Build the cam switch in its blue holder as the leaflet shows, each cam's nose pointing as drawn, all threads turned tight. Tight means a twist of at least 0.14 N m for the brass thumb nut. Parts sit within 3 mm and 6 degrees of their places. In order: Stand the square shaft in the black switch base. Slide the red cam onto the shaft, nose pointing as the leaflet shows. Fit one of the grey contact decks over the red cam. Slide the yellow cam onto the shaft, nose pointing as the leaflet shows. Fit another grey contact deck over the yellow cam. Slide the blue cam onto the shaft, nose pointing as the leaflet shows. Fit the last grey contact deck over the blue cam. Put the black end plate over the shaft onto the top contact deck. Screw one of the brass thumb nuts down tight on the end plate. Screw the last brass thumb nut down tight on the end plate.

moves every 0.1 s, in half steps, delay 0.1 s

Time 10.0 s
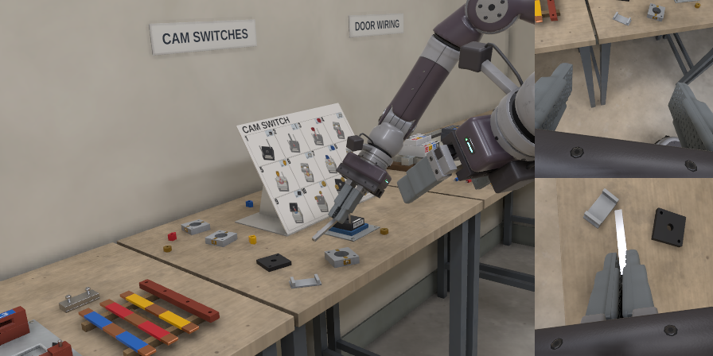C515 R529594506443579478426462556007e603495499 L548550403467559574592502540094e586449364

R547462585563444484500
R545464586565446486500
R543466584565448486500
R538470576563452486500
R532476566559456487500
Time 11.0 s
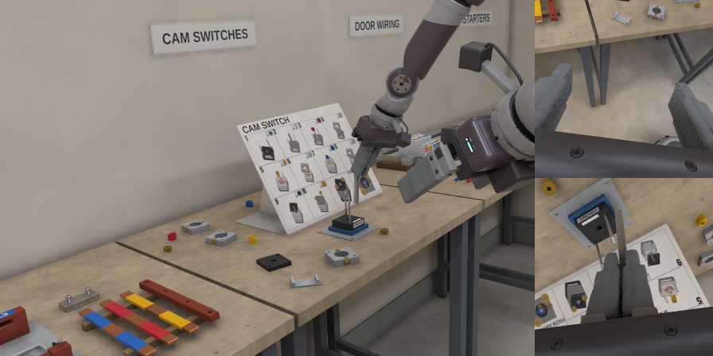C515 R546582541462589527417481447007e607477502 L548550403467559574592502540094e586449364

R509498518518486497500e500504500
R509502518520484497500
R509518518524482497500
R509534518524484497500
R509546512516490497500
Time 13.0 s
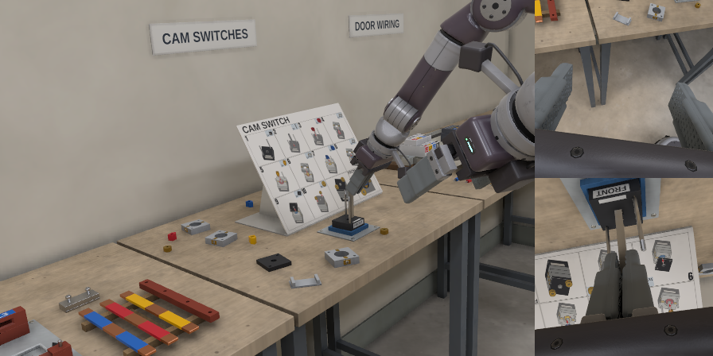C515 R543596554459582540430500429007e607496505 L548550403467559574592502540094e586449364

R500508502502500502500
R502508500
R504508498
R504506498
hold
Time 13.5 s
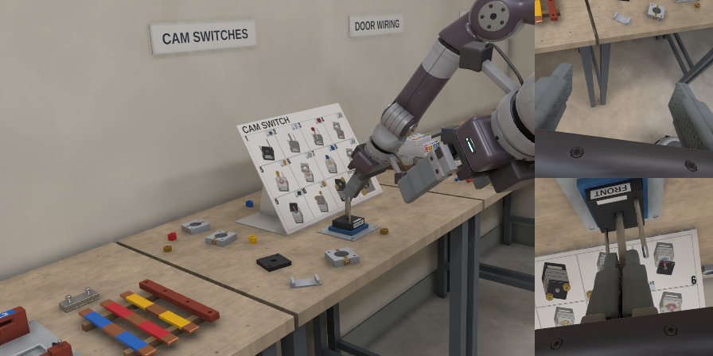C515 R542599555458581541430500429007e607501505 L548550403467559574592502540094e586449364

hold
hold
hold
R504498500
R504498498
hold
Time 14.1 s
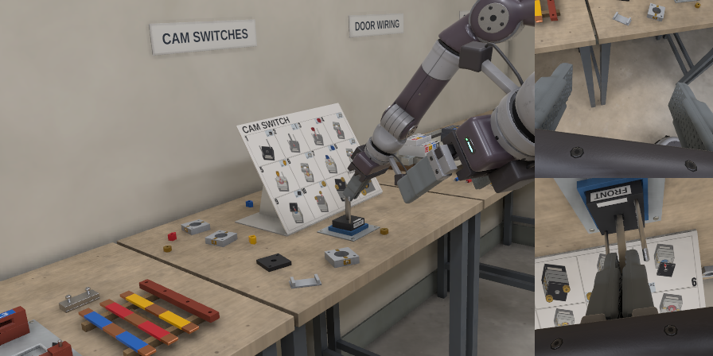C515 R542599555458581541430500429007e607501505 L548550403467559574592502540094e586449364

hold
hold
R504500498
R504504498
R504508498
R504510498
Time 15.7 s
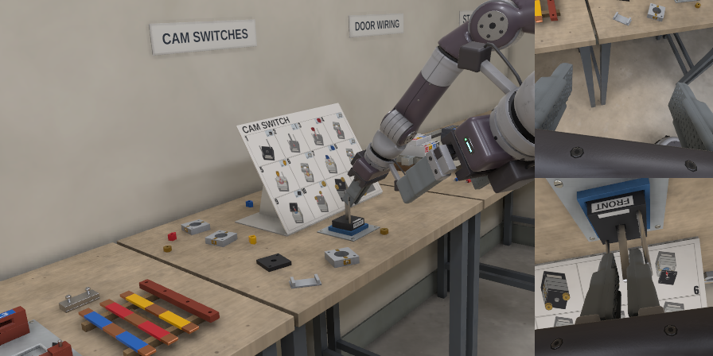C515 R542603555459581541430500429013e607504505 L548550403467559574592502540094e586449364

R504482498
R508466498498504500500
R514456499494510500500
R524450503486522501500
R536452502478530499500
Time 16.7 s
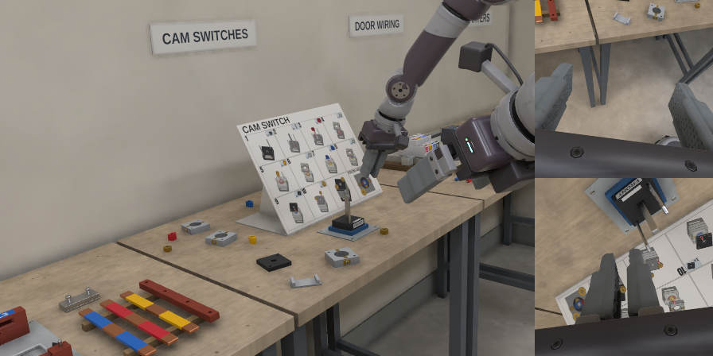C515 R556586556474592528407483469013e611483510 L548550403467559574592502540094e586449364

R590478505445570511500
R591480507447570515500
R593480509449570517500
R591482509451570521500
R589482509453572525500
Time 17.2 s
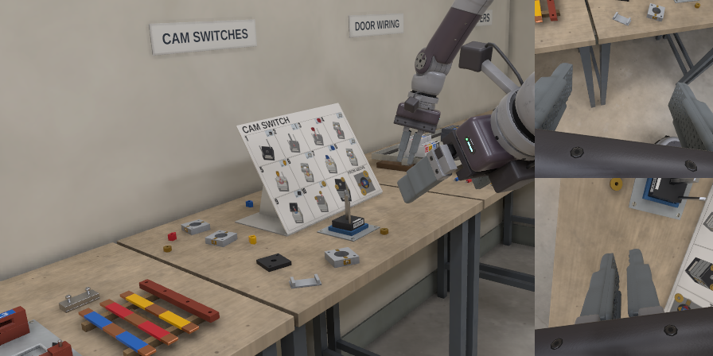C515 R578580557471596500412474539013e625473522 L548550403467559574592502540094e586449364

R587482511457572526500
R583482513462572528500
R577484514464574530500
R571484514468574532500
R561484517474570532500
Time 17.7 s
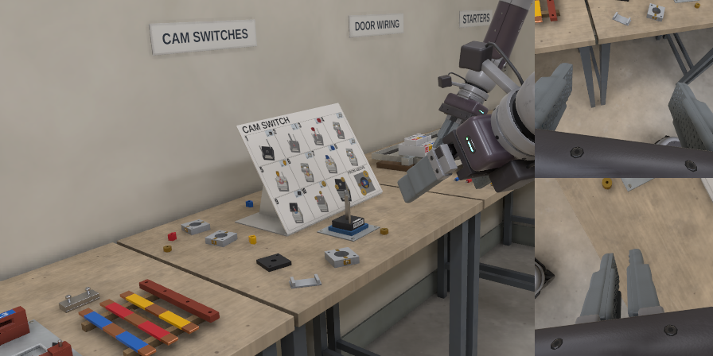C515 R599576561445583493464484592013e646468531 L548550403467559574592502540094e586449364

R551484515478562531500
R539488510483550525500
R524490507489534519500
R512494503495520510500
hold
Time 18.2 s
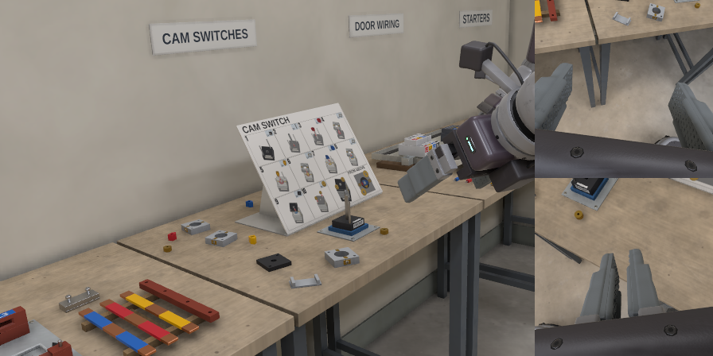C515 R611573565428568512515499599013e659468535 L548550403467559574592502540094e585449364

R502498500
R502498498
hold
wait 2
R500498498
hold
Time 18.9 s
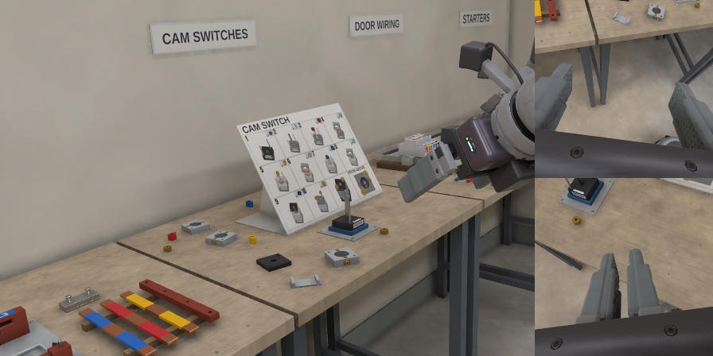C515 R611573565427567514519500598013e659468535 L548550403467559574592502540094e586449364

R500498496
hold
hold
hold
B506499498
B517496493
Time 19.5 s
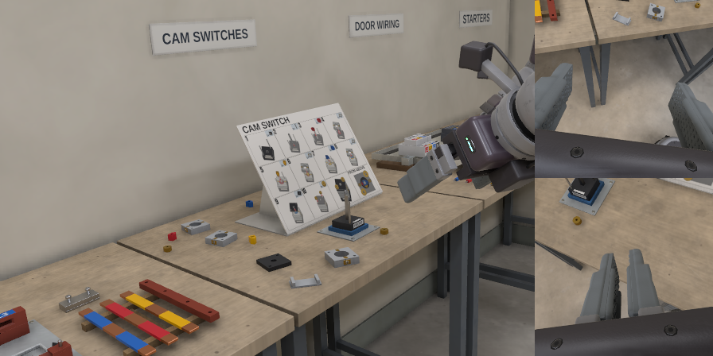C515 R611573565427567514519500598013e659468535 L548550403467559574592502540094e586449364

B529493488
R492504506 B540490484
B548488481
B555486478
B559485476
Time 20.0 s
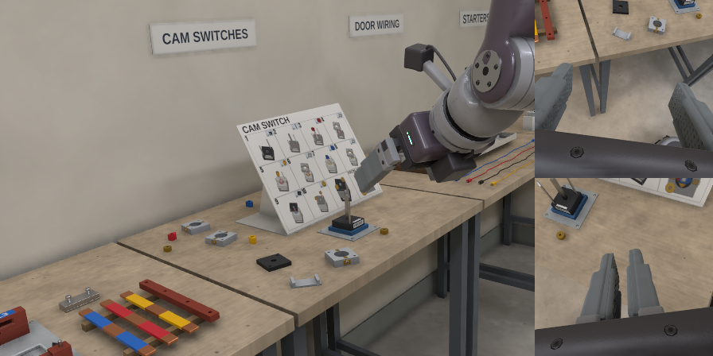C515 R605572577428567517523500597013e652468545 L535550418470559575593502536094e571449378

B560485476
B560485476
B556486477
B550488479
B542490483
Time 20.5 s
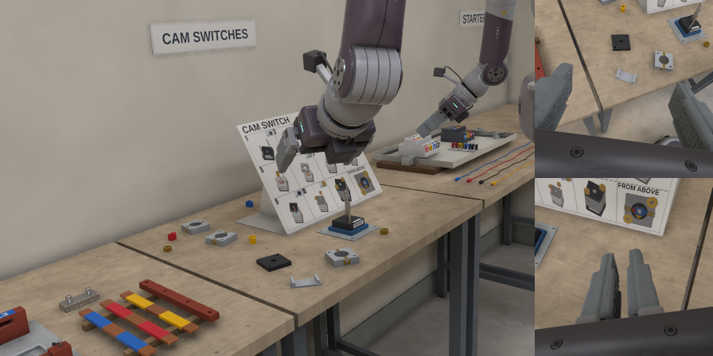C515 R595573604430567523531500595013e639468567 L512550451477559577596502527094e544449408

B532492487
B521495492
B509498496
B507499497
B515499494
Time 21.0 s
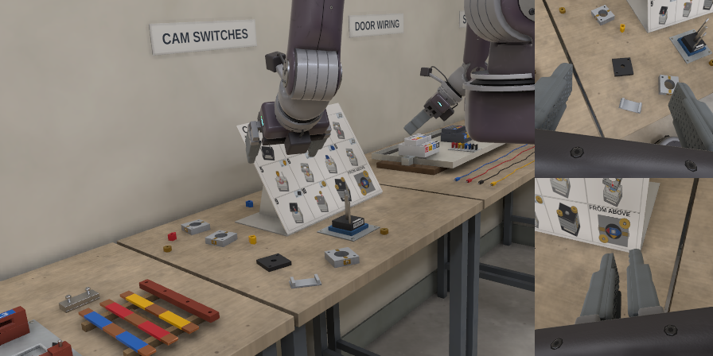C515 R592573616431567526535500594013e634467578 L502550468480559578597502523094e532449423

B527499490
B538498486
B548497483
B555496480
B559495478
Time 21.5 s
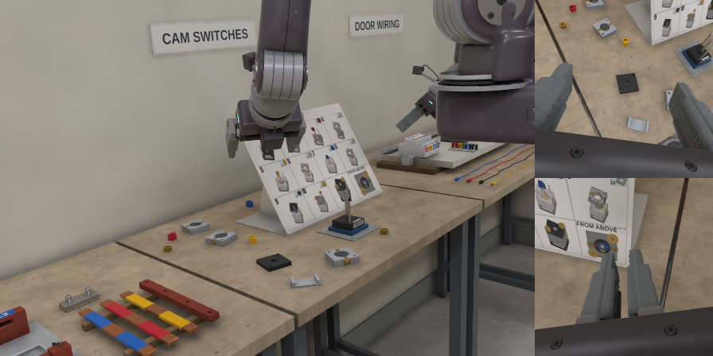C515 R587572626432567529539500592013e627468587 L491550481483559579598502519094e518449436

B560495477
B560496477
B557496478
B553496480
B546497483
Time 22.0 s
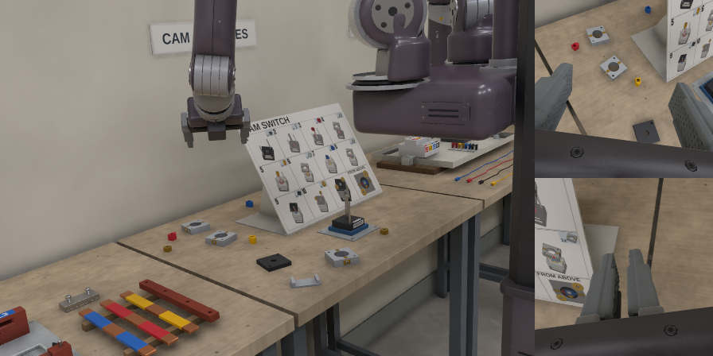C515 R577573650434567534547500589013e614468606 L469550513490559580599502511094e494449465

B537498486
B526498490
B515499495
hold
hold
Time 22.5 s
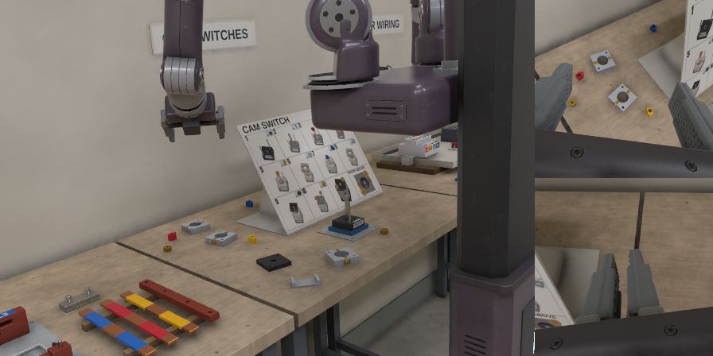C515 R572573663436567537551500586013e607467618 L458550531494559581600502506094e481449481

hold
hold
hold
hold
hold
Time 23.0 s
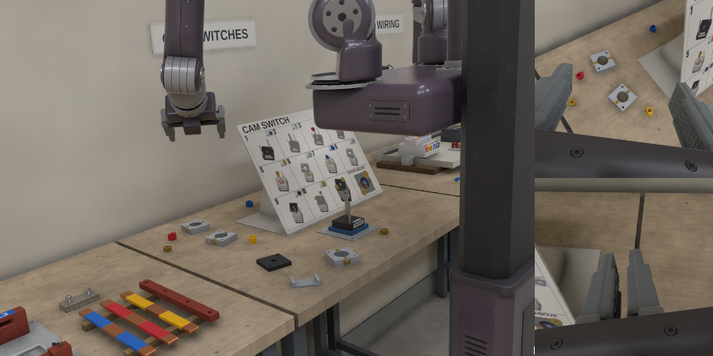C515 R572573662436567537550500586013e607468618 L458550531494559581600502507094e480449482

hold
hold
L498504502496506496460
L493514510488514493460
L485530523479524489460
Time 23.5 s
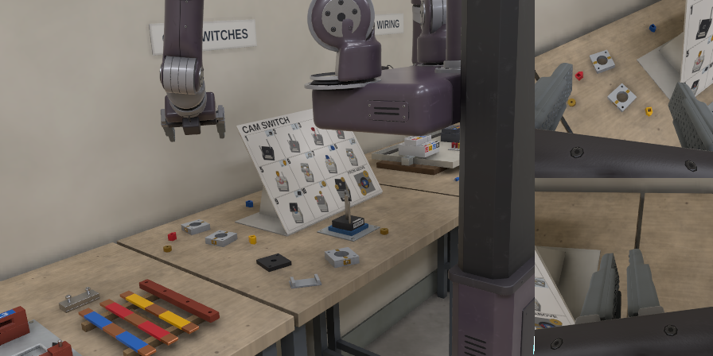C515 R572573662436567537550500586013e607468618 L458550531495560580600501505094e480449482

L480544533471532486467
L470564544461538486500
L461578550457540488500
L457588551456536495500
L455594551456532503500
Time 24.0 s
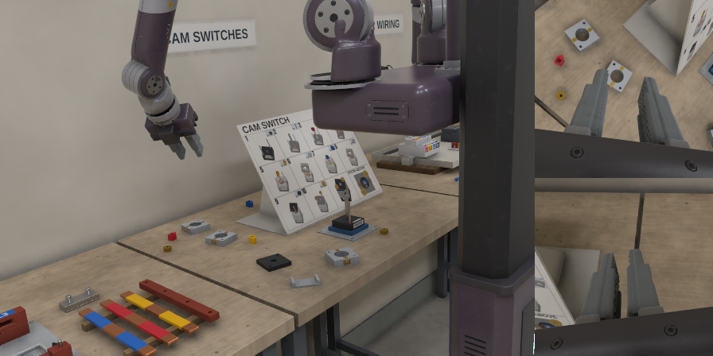C515 R572573662436567537551500586013e607468618 L452564541525578558596486477032e469458497

L453598551459526512500
L451600551459520520500
L451600547462516530500
L452598543466512536500
R500498498 L460586536474508538500
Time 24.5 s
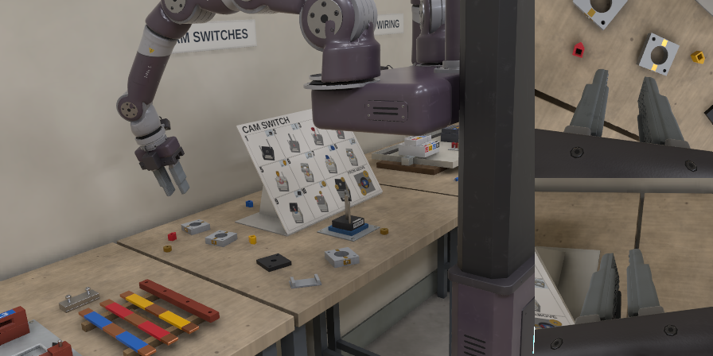C515 R572573663436567538551500586013e607468618 L439590554525595517591484461032e465484519

L468570528480506535500
L479548515489504525500
L488530505495502514500
L494514498498500508500
hold
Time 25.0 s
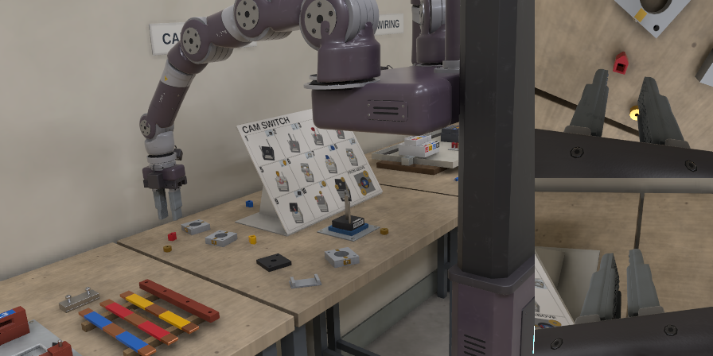C515 R572573663436567537550500586013e607468618 L432608561501600500590499457032e470502529

L502498498
hold
hold
hold
L500496494
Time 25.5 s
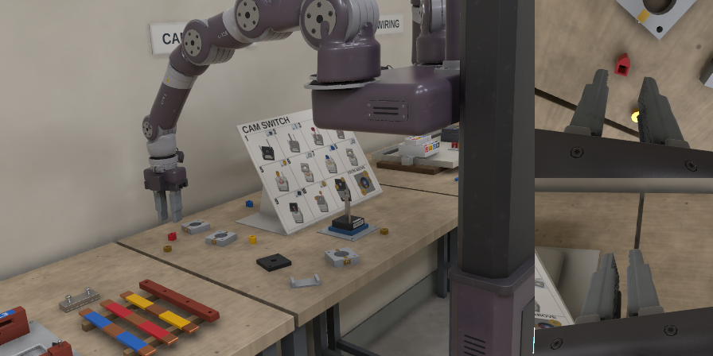C515 R572573663436567537550500586013e607468618 L432608561500600500590500457032e470501529

hold
L500498494
hold
hold
hold
L500508498500504500500
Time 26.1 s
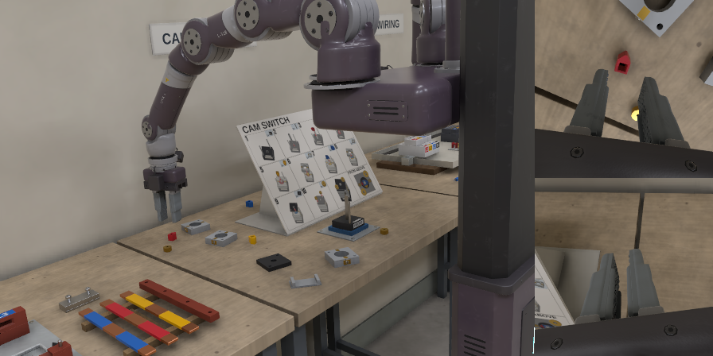C515 R572573663436567537550500586013e607468618 L432608561500600500590500457032e470501529

L500518498500508500500
L500532498500512500500
L500542498500514500500
L500544500500510500500
L500536500502506502500
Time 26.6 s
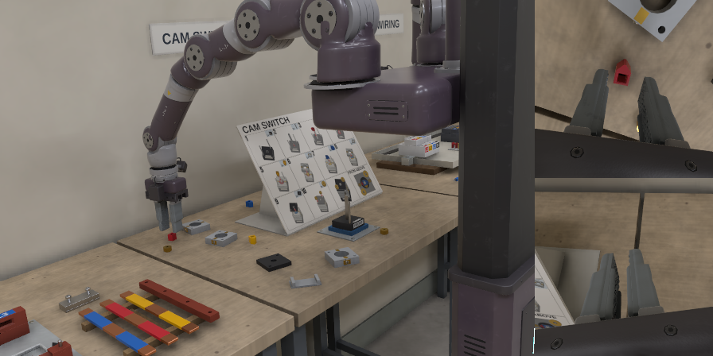C515 R572573663436567537550500586013e607468618 L431615561500600500586500449032e470509528

L502526498
L500514498
L500504498500500500500
hold
hold
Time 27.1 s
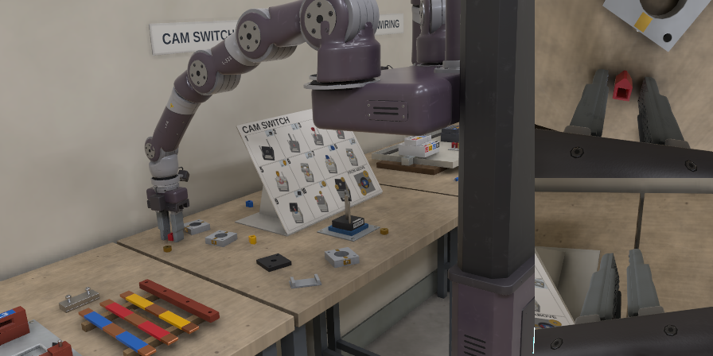C515 R572573663436567537550500586013e607468618 L431620561500600500585500448032e471516528

hold
L500498496500500500469
hold
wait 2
L502494498
L502486498
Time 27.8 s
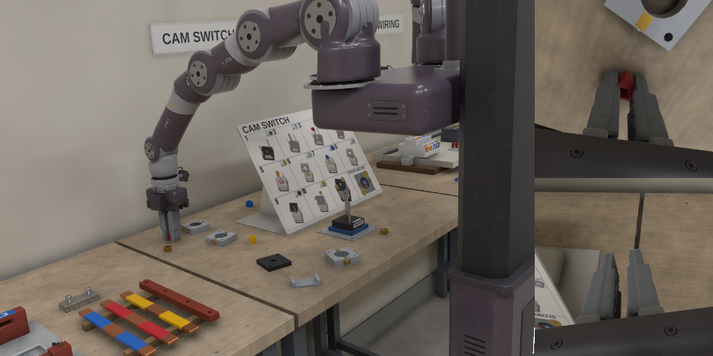C515 R572573663436567537550500586013e607468618 L431620561500600500585500448014e471516528

L506474496500508500500
L515462489500520500500
L531450484500536500500
L551440477500556500500
L570438470498574498500
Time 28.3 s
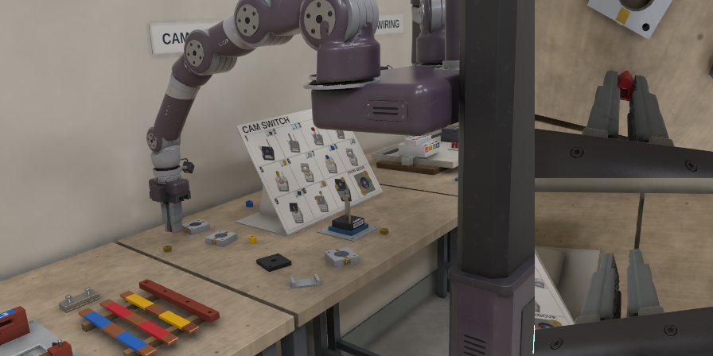C515 R572573663436567537550500586013e607468618 L434613560499600500577501437014e471504529

L586444467498586498500
L600448468498594498500
L611452472498596498500
L617458475498596498500
L621462479498596500500
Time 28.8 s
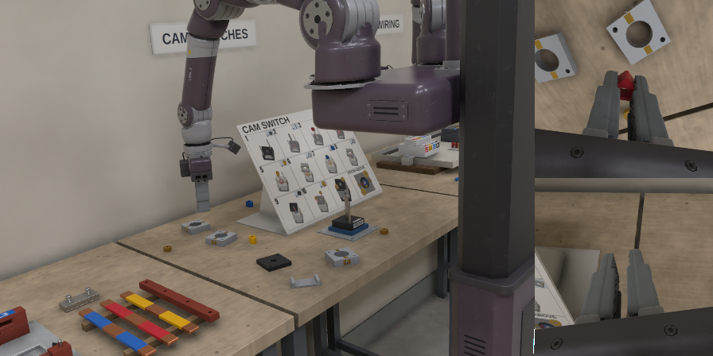C515 R572573663436567537550500586013e607468618 L457599553499600501512501401014e479478531

L625468483498596500500
L629472485498596498500
L630476489498596498500
L628480493498594498500
L630486497498596498500
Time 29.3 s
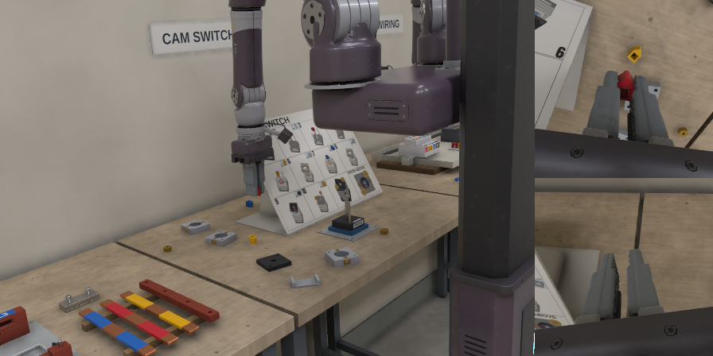C515 R572573663436567537550500586013e607468618 L489590549499600501432500426014e498464535

L628490501500596500500
L624496505500596500500
L621502507500598500500
L611508510500596500500
L601516510500594500500
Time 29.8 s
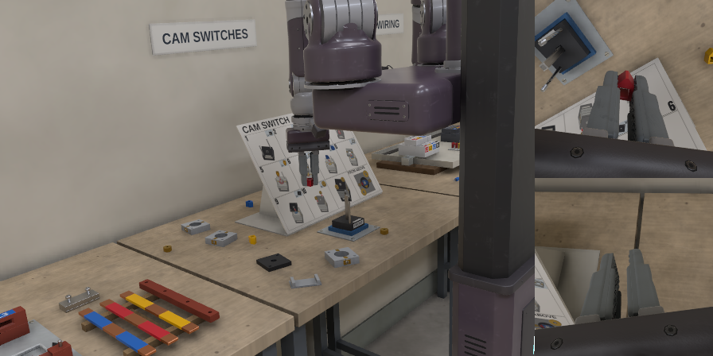C515 R572573663436567537550500586013e607468618 L521588551499600501400499504014e523461539

L583520513500584500500
L565522512500568498500
L545520507500548498500
L524516505502528500500
L510510501502514500500
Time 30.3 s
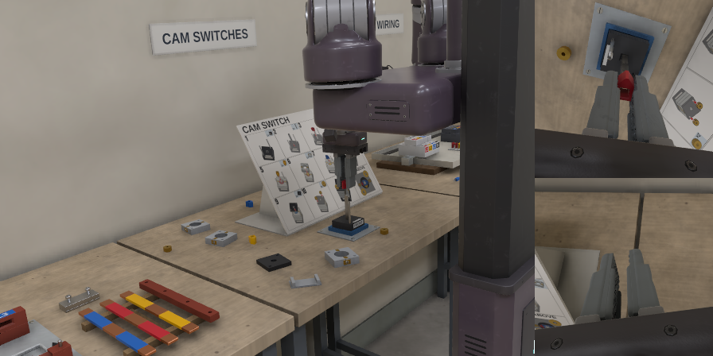C515 R572573663436567537551500586013e607468618 L540592555500600500424500566014e539465545

L504504498
hold
hold
hold
hold
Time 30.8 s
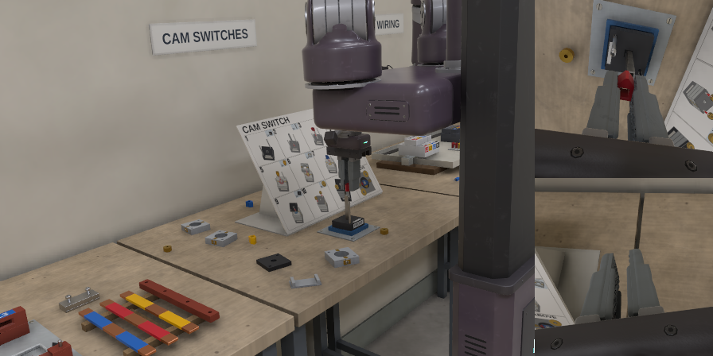C515 R572573663436567537550500586013e607468618 L542594556500600501429499570014e540467545

L496500496
L494502496498500498500
L492506496
L492510496
L496512498
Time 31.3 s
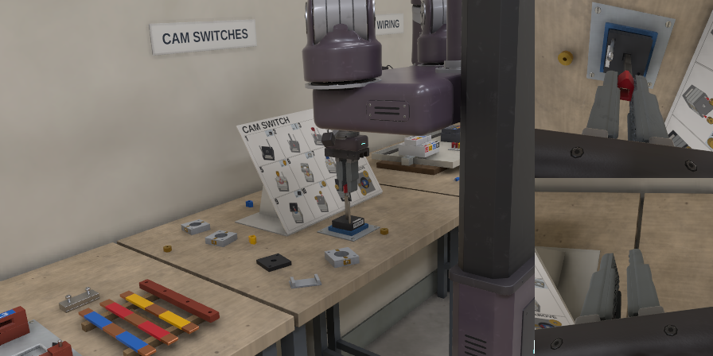C515 R572573663436567537551500586013e607468618 L540595556501600500429501570014e539467548

L498512498500500500500
L500510498
L500508498
L500506498
hold
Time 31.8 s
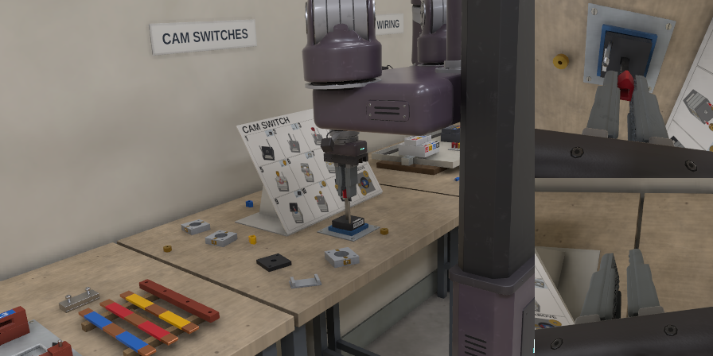C515 R572573663436567537550500586013e607468618 L540598556501600499429501570014e539471549

L500500498
hold
hold
L500506496
L500514496
L500526496
